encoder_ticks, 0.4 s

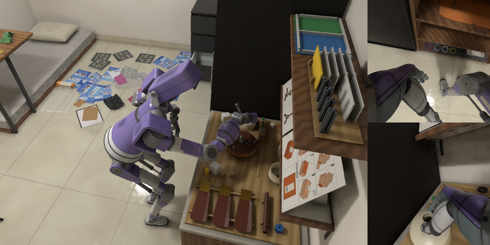R joints 89 3 -56 70 38 -49 70, 647 175 876, -1 70 -71, 100 0 -1, 16, tips 15 25 125, 15 69 126, 6 45 65, -10 43 57. L joints -8 29 14 95 57 -72 8, 122 312 540, -59 -53 -60, -65 -12 75, 96, tips 15 12 123, 21 -106 124, 4 -106 125, -13 -107 122. Torso joints 349. Base. Camera 219 -1171 2181, 0 71 -71, 100 -2 -1
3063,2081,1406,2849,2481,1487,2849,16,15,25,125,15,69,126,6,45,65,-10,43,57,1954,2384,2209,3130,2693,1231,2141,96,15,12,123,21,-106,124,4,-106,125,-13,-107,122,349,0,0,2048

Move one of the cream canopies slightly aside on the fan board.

3058,2080,1406,2842,2482,1494,2845,1,15,31,124,16,63,124,6,45,64,-10,43,57,1954,2384,2209,3129,2693,1231,2141,96,15,12,123,21,-106,124,4,-106,125,-13,-107,122,349,0,0,2048
